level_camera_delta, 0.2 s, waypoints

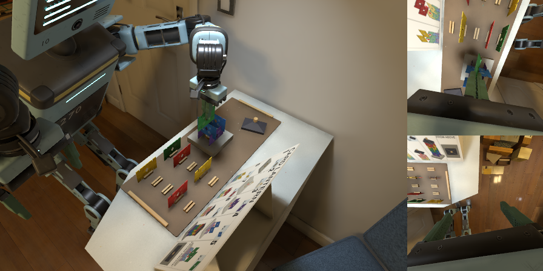R -273 415 264, 0 100 0, -43 0 -90, 110. L 25 563 645, 0 100 0, -77 0 64, 1. Base. Camera 757, 2 72 69, 100 -3 0

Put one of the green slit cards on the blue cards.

L531503527500500500499
